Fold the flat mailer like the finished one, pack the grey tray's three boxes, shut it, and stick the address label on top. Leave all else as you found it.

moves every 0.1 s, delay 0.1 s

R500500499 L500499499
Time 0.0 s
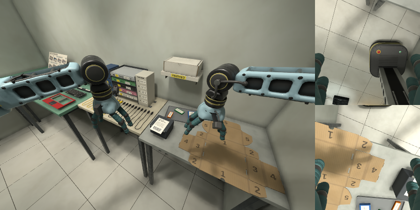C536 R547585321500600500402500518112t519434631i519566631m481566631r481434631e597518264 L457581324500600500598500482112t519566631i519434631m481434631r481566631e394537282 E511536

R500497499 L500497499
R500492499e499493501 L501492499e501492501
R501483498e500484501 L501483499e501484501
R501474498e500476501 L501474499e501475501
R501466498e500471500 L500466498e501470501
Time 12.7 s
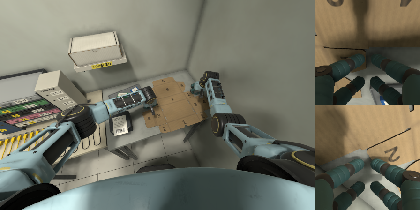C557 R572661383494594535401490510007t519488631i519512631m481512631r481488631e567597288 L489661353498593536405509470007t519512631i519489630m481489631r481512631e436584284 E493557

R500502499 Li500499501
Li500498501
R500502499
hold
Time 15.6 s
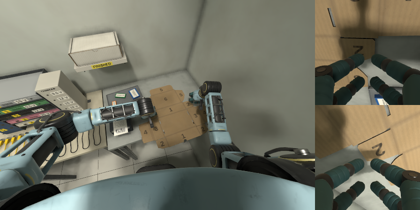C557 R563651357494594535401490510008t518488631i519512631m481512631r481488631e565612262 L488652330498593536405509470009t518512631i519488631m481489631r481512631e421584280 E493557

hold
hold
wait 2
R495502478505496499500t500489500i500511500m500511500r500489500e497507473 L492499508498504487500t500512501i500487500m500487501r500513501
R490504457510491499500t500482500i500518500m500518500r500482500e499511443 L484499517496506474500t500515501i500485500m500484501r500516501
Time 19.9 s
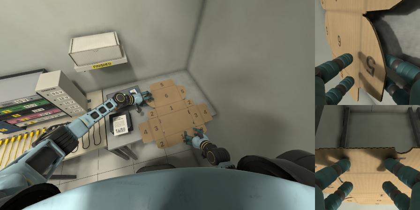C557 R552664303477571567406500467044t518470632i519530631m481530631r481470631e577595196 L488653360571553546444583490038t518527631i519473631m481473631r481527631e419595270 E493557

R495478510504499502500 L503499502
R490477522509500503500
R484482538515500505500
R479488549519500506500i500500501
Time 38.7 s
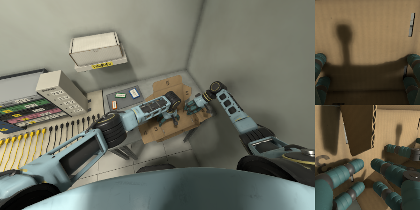C557 R550658338440578481427437474008t519488631i519512631m481516631r481488631e589600276 L519664326500600499406499466109t518561632i519437631m481437631r481562631e462587280 E493557

R482503506m500499501 Lt500497501i500505502
R493499502499502502500
R510493496502499494500m500498500 Lm500503502
R522484489504496488500m500497499 Lt500497501r500495502
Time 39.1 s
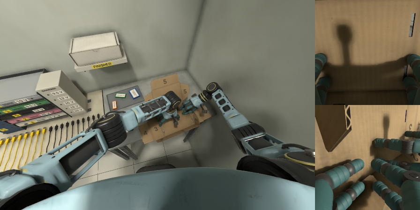C557 R545658340433572479431430479008t519488631i519512631m481515632r481488631e586600277 L519664326500600499406500466109t518562632i519437631m481437631r481562631e462587280 E493557

R527474484504495487500 Lt500498501
R525465481504496489500 Lm500503501
R520458481502498493500 Lr500495501
R516458482501499496500 Lr500495501
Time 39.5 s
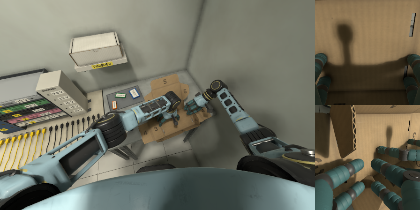C557 R553649335444581481424441473008t519488631i519512631m481512631r481488631e595599270 L519664326500600500406500466109t518562632i519437631m481437631r481562631e462587280 E493557

R510469487500499498500 Lt500498500
Li500504501
hold
hold
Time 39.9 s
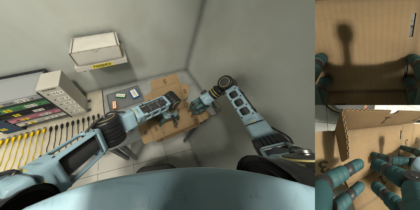C557 R556642332446582481423443472008t519488631i519512631m481512631r481488631e600597267 L519664326500600500406500466109t518562631i519437631m481437631r481562631e462587280 E493557

hold
hold
R501501502503500491500t500491500i500508500m500508500r500492500 L497503498
R502502504506500482500t500482500i500518500m500518500r500482500 L497494497m500503500
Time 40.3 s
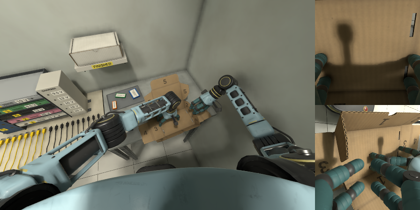C557 R556642332449584481421446471015t519484631i519515631m481515631r481485631e600597267 L519664326500600500406500466108t518562631i519437631m481437631r481562631e462587280 E493557

R502502504509500475500e503497501 L498482493501501497500
R502502503510500471500 L499469489503500493500t501499501i500504501r500496502
R502502502511500470500 L499459484504500489500t500501500i500501500m500499500r500501500
R502502502511500471500 L499458482504500488500i500498499r500503499
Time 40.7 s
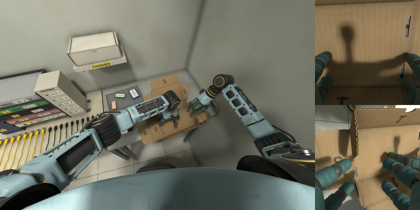C557 R557643332472595489410470468043t519470631i519529631m481530631r481471631e600596267 L519657323505600502406505466104t519561632i519441632m481440631r481559633e452589280 E493557

R501502502509500479500 L499468486i500497499r500504499
L499481492t500501500i500497499m500499500r500503499
hold
L499497499500500499500
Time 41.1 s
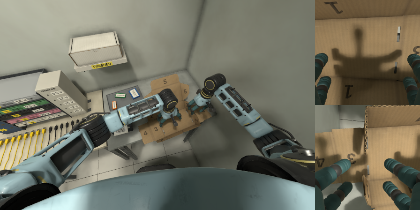C557 R558643333489599497407489466044t519470631i519530631m481530631r481470631e601595268 L519649320512599504407513466108t518562631i519438631m481438631r481562631e446591280 E493557

L499499499
hold
hold
hold
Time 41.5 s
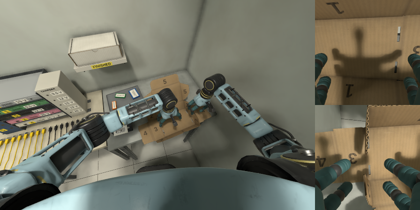C557 R558643333490599497407489466044t519470631i519530631m481530631r481470631e601595268 L519649320513599504407513466108t519562632i519438631m481438631r481563631e445591280 E493557

R499500498
R499500497
R498499496
hold
hold
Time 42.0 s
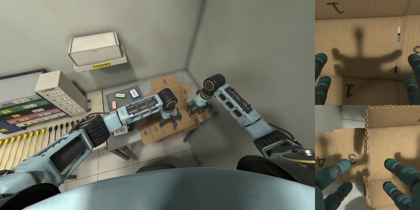C557 R558643333490599497407489466044t519470631i519530631m481530631r481470631e601595268 L519649320513599504407513466108t519562632i519438631m481438631r481563631e445591280 E493557

hold
R500500499
hold
R499502501500500498500 L499503499500500501500
R497508508502498495500 L499517501498498506500
R494516514503497492500 L498532503496496511500
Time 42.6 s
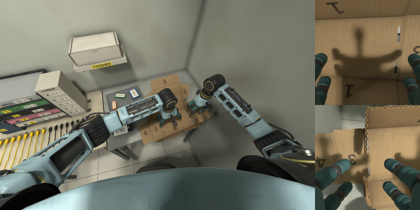C557 R558644333491600497407491466044t519470631i519530631m481530631r481470631e600595268 L519650320511599504407512466108t519562632i519438631m481438631r481563631e446591280 E493557

R494520516503496491500 L498537503496496512500
R495521513503497493500 L498535502497497509500
R497518508502498495500 L499529500
R497515503 L499523499
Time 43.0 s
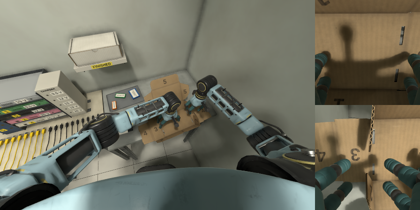C557 R557650337499600499407499462044t519470631i519530631m481530631r481470631e596596272 L518661321501600500407501462108t519562632i519438631m481438631r481563631e456590278 E493557

R498510500 L499515498500499501500
L499509499
hold
L498506499500500500500
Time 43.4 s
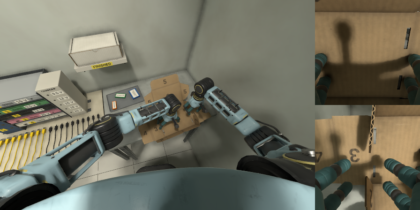C557 R557653338500600500407500462044t519470631i519530631m481530631r481470631e595597273 L519664322500600500408500462109t518563631i519438631m481437631r481563631e459590279 E493557

Lt500499500
hold
Lr500499500
Lt500499500
R500499501
hold
R500499501
hold
